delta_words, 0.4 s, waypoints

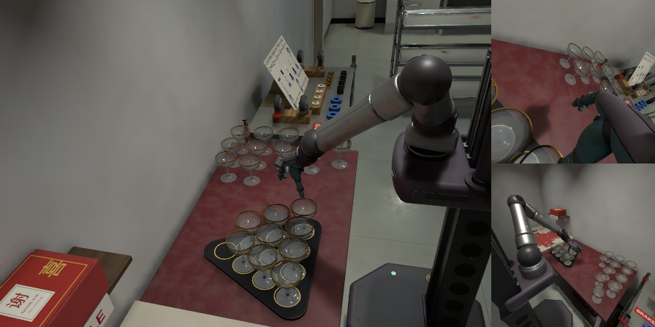R 74 797 1047, 2 100 1, -46 0 89, 96, tips 15 -10 124, 24 104 125, 6 104 125, -10 41 66, -21 39 60. Base. Camera 960, -5 56 83, 100 9 0

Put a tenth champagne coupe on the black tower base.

R left 87 down 13 away 160 cw 2 tipleft 1 close 1t500502501i500497501m500497500r500500500l500500500
